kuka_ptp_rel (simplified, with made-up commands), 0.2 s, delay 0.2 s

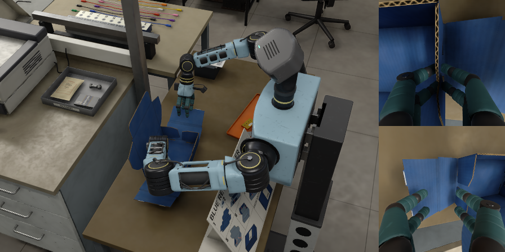R joints 69 53 -85 81 97 -70 -75, 507 -257 108, -4 31 -95, -13 94 31, 48, tips 18 -32 131, 19 32 131, -19 32 131, -19 -32 131. L joints 80 21 -114 83 82 -57 -19, 472 66 35, 4 -6 -100, -7 100 -6, 0, tips 18 4 129, 19 -10 129, -19 -9 130, -19 5 127. Torso joints 774. Base. Camera -106 1017 1491, 29 -62 -72, -92 -39 -4

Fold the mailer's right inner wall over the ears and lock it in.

R: PTP_REL {A1 -2.62, A2 -5.34, A3 3.52, A4 -18.32, A5 6.83, A6 -6.41, A7 -14.43}
R: GRIP(48.1)
